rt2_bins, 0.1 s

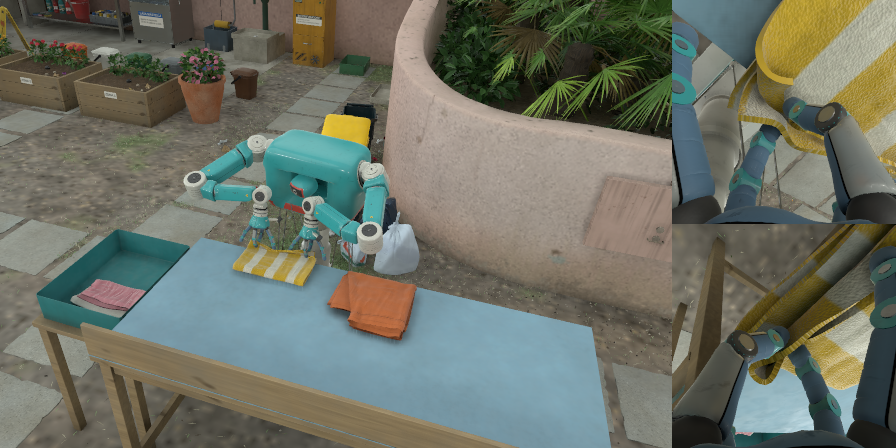R 336 -118 834, 28 3 -96, 96 7 28, 1, tips 0 -4 123, 75 0 122, 0 11 124, -76 0 122. L 304 100 836, 23 1 -97, 97 8 23, 3, tips 0 8 125, 75 0 122, 0 -8 124, -76 0 122. Base. Camera 1855 844 2095, -78 -31 -54, -40 91 5

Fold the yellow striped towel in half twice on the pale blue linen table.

0 128 128 128 128 128 128 255 128 116 133 132 128 125 128 141 135 124 128 125 128 128 128 128 128 128 255 128 139 132 133 128 124 128 114 135 124 128 125 128 128 128
